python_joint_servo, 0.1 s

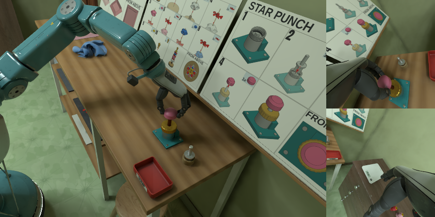R joints 148 11 -65 82 -99 113 -112, 567 -27 273, 0 0 -100, 100 0 0, 96, tips 15 -12 123, 21 106 124, 4 106 125. L joints 3 129 23 88 99 -59 47, 657 466 116, 0 0 -100, -90 -45 0, 35, tips 16 -22 124, 24 -72 125, 6 -72 125. Torso joints 30. Base. Camera 900 -24 581, -37 67 -64, 84 54 8
right.servo_j([2.579, 0.186, -1.135, 1.425, -1.733, 1.968, -1.956])
right.gripper.move(0.096)
right.move_thumb(0.015, -0.012, 0.123)
right.move_index(0.021, 0.106, 0.124)
right.move_middle(0.004, 0.106, 0.125)
left.servo_j([0.046, 2.243, 0.401, 1.535, 1.723, -1.023, 0.825])
left.gripper.move(0.035)
left.move_thumb(0.016, -0.022, 0.124)
left.move_index(0.024, -0.072, 0.125)
left.move_middle(0.006, -0.072, 0.125)
torso.move(0.030)
base.move(0.000, 0.000, 0.000)

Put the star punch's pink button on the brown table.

right.servo_j([2.578, 0.187, -1.134, 1.426, -1.733, 1.969, -1.956])
left.servo_j([0.058, 2.248, 0.398, 1.562, 1.716, -1.026, 0.851])
left.gripper.move(0.020)
left.move_thumb(0.015, -0.031, 0.123)
left.move_index(0.023, -0.068, 0.124)
left.move_middle(0.006, -0.066, 0.123)
